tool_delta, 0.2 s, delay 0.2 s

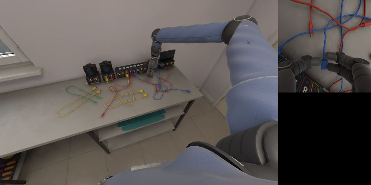R 114 664 789, -6 100 -1, -45 -4 -89, 9, tips 0 -18 158, 15 9 160, -15 17 160. Base. Head -19 49. Camera 713, 0 76 65, 100 0 0

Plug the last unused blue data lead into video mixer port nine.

R496485483501485574491t500507496i500493496m500494497 B500500500
